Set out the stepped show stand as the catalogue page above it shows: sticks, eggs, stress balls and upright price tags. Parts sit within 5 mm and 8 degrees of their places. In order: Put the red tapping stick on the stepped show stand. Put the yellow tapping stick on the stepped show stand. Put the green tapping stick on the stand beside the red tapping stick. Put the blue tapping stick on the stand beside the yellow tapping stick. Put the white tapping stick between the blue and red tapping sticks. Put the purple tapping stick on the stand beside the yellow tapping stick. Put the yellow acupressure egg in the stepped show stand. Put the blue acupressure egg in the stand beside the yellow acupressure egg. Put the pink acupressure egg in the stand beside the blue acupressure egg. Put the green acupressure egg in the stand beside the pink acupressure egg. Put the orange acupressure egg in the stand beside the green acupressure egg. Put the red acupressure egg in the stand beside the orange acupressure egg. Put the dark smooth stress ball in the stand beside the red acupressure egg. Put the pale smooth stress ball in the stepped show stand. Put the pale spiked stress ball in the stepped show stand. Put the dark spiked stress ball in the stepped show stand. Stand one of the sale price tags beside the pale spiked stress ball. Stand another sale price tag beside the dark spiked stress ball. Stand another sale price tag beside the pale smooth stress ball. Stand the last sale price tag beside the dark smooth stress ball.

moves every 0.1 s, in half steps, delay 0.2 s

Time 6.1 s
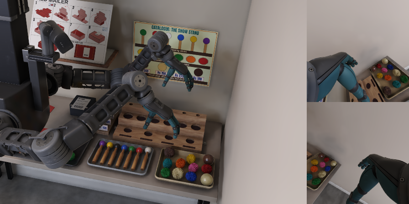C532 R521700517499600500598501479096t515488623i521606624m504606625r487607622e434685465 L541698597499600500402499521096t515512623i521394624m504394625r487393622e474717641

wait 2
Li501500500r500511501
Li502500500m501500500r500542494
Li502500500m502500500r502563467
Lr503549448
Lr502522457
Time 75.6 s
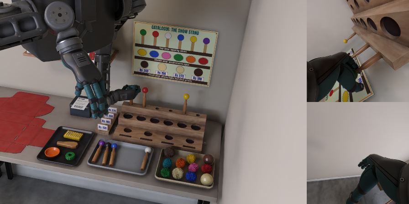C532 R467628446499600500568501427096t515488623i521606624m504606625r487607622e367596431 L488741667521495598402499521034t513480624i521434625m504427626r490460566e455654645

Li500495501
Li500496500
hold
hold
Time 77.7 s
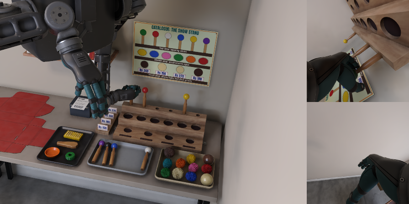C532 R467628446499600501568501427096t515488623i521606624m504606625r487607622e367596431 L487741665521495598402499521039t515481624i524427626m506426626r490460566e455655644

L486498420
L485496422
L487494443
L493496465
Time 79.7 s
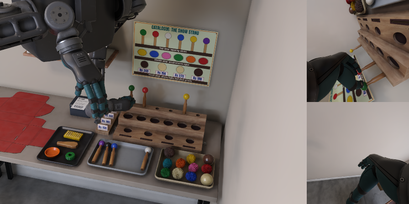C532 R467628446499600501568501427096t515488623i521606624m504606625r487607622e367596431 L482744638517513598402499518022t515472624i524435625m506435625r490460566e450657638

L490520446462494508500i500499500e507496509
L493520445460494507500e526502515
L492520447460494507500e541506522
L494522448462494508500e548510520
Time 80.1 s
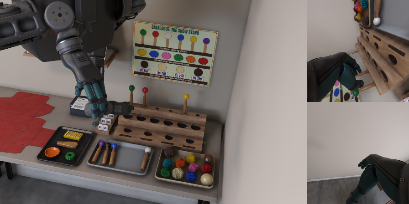C532 R467628446499600501568501427096t515488623i521606624m504606625r487607622e367596431 L480749626512540591401498513024t515472624i524434626m506434626r490460566e449656639

L492522447462494508500e541508517
L492522447462494508500e528502512
L491522449462494508500e516498509
L493522449462492508500
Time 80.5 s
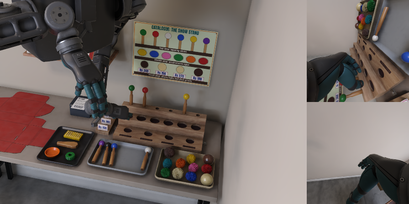C532 R467628446499600500568501427096t515488623i521606624m504606625r487607622e366596431 L478755615505563577401496510024t515473624i524434625m506434626r490460566e457657643

L493522449460492507500
L493522449460494507500
L491522450460494507500
L493524449462494508500
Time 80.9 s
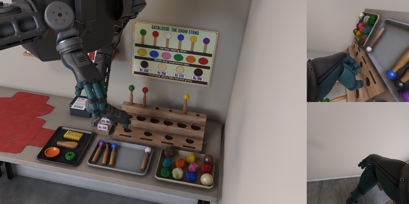C532 R467628446499600500568501427096t515488623i521606624m504606625r487607622e366596431 L476761602497583555400493506024t515473624i524434625m506434626r490460566e460657645

L493524449462494508500
L492526451460494507500
L491532455463494506500
L493540460469494506500
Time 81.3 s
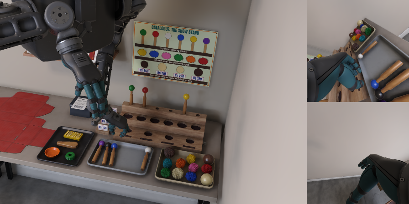C532 R467628446499600500568501427096t515488623i521606624m504606625r487607622e366596431 L474766591491595531401489504024t515473624i524434625m506434626r490460566e462657645

L497538471479496504500
L499532487
L499518497497500501500
hold
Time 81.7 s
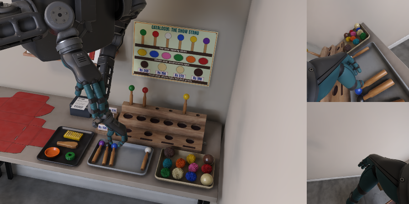C532 R467628446499600500568501427096t515488623i521606624m504606625r487607622e366596431 L473773584487598513401486503024t515473624i524434625m506434626r490460566e463659644

hold
hold
hold
L497512501
L496528500498500499500
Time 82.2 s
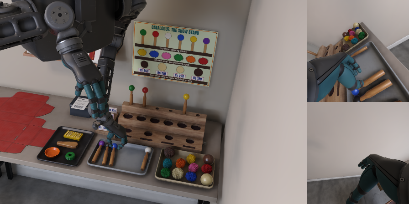C532 R467628446499600500568501427096t515488623i521606624m504606625r487607622e366596431 L473775583486598512401486503024t515473624i524434625m506434626r490460566e463660642

L494546500
L493556501
L493550501
L494536500
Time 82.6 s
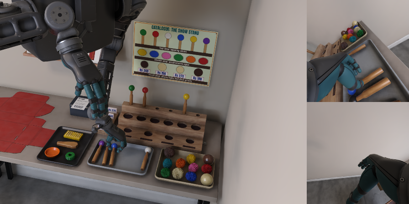C532 R467628446499600500568501427096t515488623i521606624m504606625r487607622e366596431 L472782583487599511401486503024t515473624i524434625m506434626r490460566e463662640

L497522501499500502500
L497514501
L499508502
hold
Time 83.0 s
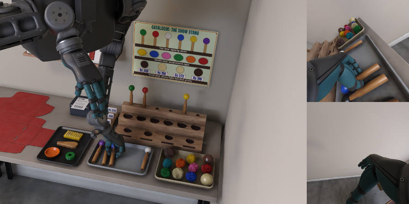C532 R467628446499600500568501427096t515488623i521606624m504606625r487607622e366596431 L471789584486598511401486503024t515473624i524434625m506434626r490460566e463666634

hold
hold
Lt500493500i498500500m498504500
Lt500492500i498503500m498504501
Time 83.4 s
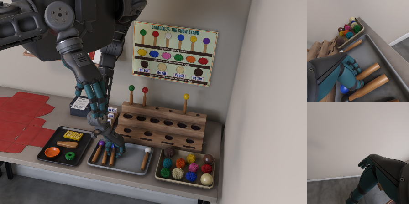C532 R468628446499600501568501427096t515488623i521606624m504606625r487607622e366596431 L471789584486599510401486503024t515473624i523434625m506434626r490460566e463666634

Lm498504500
Lt501496500i499503500m499505499
Lt501494499i499502500m499506499
Lt501491498i499502500
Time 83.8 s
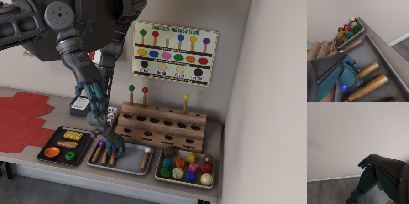C532 R467628446499600501568501427096t515488623i521606624m504606625r487607622e366596431 L471789583486599510401486503015t515467625i521437625m504437626r490460566e463666634

Lt500489497m500506499
Lt500488497m501507498
Lm501508497
Lt499488497
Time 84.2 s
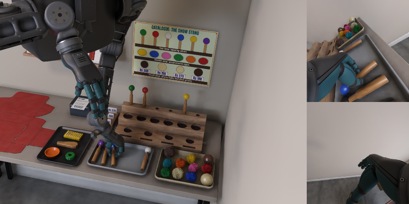C532 R467628446499600500568501427096t515488623i521606624m504606625r487607622e366596431 L471789583486599510401486503013t516466625i520437626m503439627r490460566e463666634

hold
hold
L501490503
L503478503
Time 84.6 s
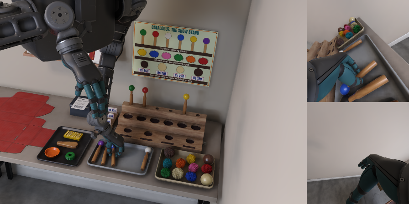C532 R467628446499600500568501427096t515488623i521606624m504606625r487607622e366596431 L471789583486599510401486503013t516466625i520437626m503439627r490460566e463666634

L504468502t497499499
L503468499t497498498
L501480498t496499498i499503500
L500492500t497496498i499502500
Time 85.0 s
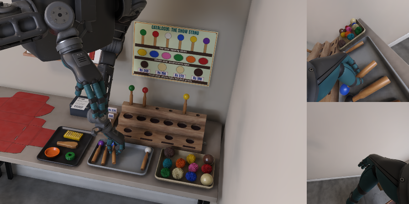C532 R467628446499600501568501427096t515488623i521606624m504606625r487607622e366596431 L471784584486598511401486503014t515467625i520437626m503440626r490460566e463664637

Lt498492497
Lt500489497
hold
hold
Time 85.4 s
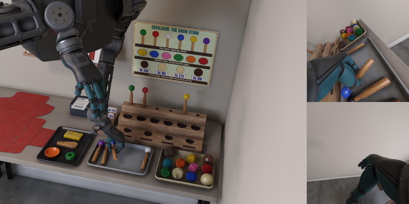C532 R467628446499600501568501427096t515488623i521606624m504606625r487607622e366596431 L471783583486598510401485503012t513467624i519438626m504442626r490460566e463663638

L502488501t499498501
L507474505504502500500i499503500
L521460518513502499500e510486524
L536456528524504499500t501494499
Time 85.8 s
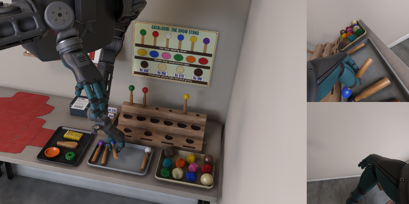C532 R467628446499600500568501427096t515488623i521606624m504606625r487607622e366596431 L471781584486598511401485503012t513467625i519438626m504441626r490460566e463663639

L550460541532504501500t501492498
L556466548537506500500
L559470551539506499500
L559472551541506500500
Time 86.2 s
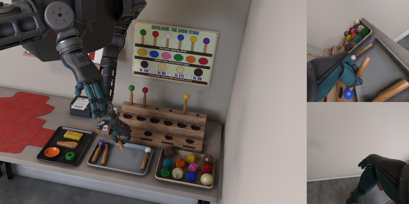C532 R467628446499600501568501427096t515488623i521606624m504606625r487607622e366596431 L481772592487594531401485503010t514466625i518440626m504442626r490460566e466660644

L559474551541506500500
L561474552539506499500
L560474554539506501500
L561474552540506502500
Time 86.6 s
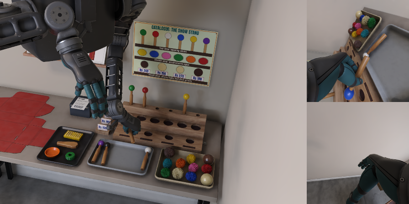C532 R467628446499600500568501427096t515488623i521606624m504606625r487607622e366596431 L493766603489582557401484503010t514466625i518440626m504442626r490460566e470661644

L559474551541506500500
L558474553541506500500
L558476553539506499500
L560476554539506499500e514508493
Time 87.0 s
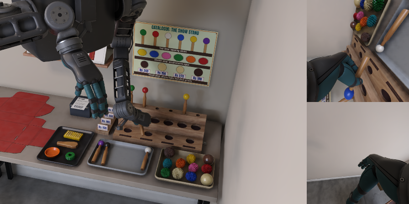C532 R467628446499600500568501427096t515488623i521606624m504606625r487607622e366596431 L503761613491565575402483503010t514466625i518440626m504442626r490460566e474662644

L560476554539506499500e505508489
L557474555540506502500e497510488
L559476555540506502500e508510491
L559476555541506500500e511510489
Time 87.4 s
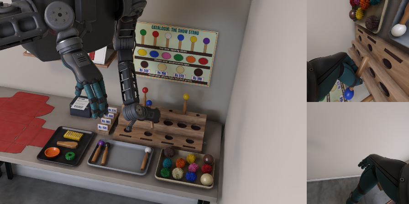C532 R467628446499600500568501427096t515488623i521606624m504606625r487607622e366596431 L517754626494539592402481502010t514466625i518440626m504442626r490460566e477664642

L559476555539508499500e511508489
L556476556539508499500
L556476556539506499500
L559476555539506499500
